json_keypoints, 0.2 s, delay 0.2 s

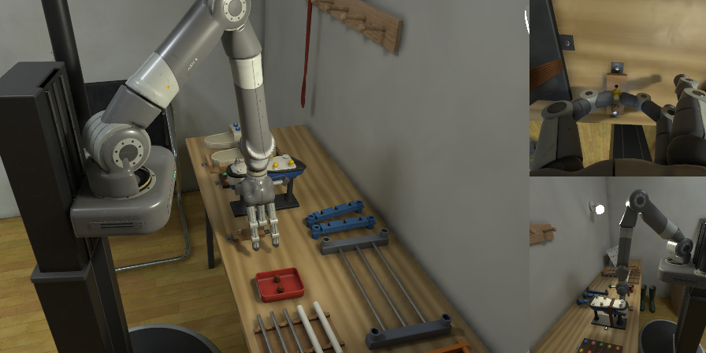R 387 200 49, 0 0 -100, 21 -98 0, 9, tips 0 -19 159, 30 100 174, 0 13 160, -30 100 174. Base. Camera 305 -910 937, 8 84 -54, 100 -8 2
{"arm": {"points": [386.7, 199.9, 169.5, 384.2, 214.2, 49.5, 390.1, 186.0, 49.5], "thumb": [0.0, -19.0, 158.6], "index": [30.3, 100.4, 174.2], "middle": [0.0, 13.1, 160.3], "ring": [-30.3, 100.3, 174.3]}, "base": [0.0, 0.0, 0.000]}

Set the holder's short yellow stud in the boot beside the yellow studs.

{"arm": {"points": [387.1, 199.8, 172.6, 385.1, 209.6, 52.6, 389.3, 190.0, 52.6], "thumb": [0.0, -6.3, 151.1], "index": [30.3, 98.2, 175.2], "middle": [0.0, -5.9, 149.0], "ring": [-30.3, 98.6, 174.3]}, "base": [-0.1, 0.0, 0.000]}
